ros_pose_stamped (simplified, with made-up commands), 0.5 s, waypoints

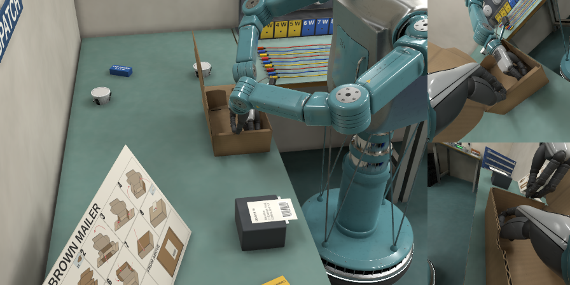R 427 -16 759, -23 28 -93, 58 81 10, 0, tips 33 78 94, 29 110 121, 6 41 64. L 512 51 858, 4 -5 -100, 11 99 -4, 0, tips 14 -42 124, 22 -51 125, 4 -50 125. Base. Camera 915 1273 1753, -21 -78 -59, -96 27 -1
right_pose: {position: {x: 0.4274, y: -0.0160, z: 0.7592}, orientation: {x: -0.292, y: -0.939, z: -0.103, w: 0.152}}
right_gripper: {position: 0.0000}
right_thumb: {thumb_x: 0.0326, thumb_y: 0.0779, thumb_z: 0.0941}
right_index: {index_x: 0.0291, index_y: 0.1099, index_z: 0.1213}
right_middle: {middle_x: 0.0056, middle_y: 0.0405, middle_z: 0.0642}
left_pose: {position: {x: 0.5122, y: 0.0510, z: 0.8576}, orientation: {x: 0.053, y: 0.998, z: -0.022, w: 0.023}}
left_gripper: {position: 0.0000}
left_thumb: {thumb_x: 0.0145, thumb_y: -0.0419, thumb_z: 0.1238}
left_index: {index_x: 0.0217, index_y: -0.0509, index_z: 0.1254}
left_middle: {middle_x: 0.0041, middle_y: -0.0503, middle_z: 0.1246}
base: {forward: 0.0000, left: 0.0000, turn_left: 0.000}

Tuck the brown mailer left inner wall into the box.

right_pose: {position: {x: 0.4274, y: -0.0093, z: 0.7619}, orientation: {x: -0.293, y: -0.939, z: -0.094, w: 0.154}}
right_thumb: {thumb_x: 0.0334, thumb_y: 0.0781, thumb_z: 0.0950}
right_index: {index_x: 0.0269, index_y: 0.1040, index_z: 0.1233}
right_middle: {middle_x: 0.0061, middle_y: 0.0399, middle_z: 0.0641}
left_pose: {position: {x: 0.5124, y: 0.0511, z: 0.8471}, orientation: {x: 0.053, y: 0.998, z: -0.018, w: 0.024}}
left_thumb: {thumb_x: 0.0144, thumb_y: -0.0435, thumb_z: 0.1227}
left_index: {index_x: 0.0217, index_y: -0.0462, index_z: 0.1240}
left_middle: {middle_x: 0.0042, middle_y: -0.0496, middle_z: 0.1243}
base: {forward: 0.0000, left: -0.0001, turn_left: 0.000}
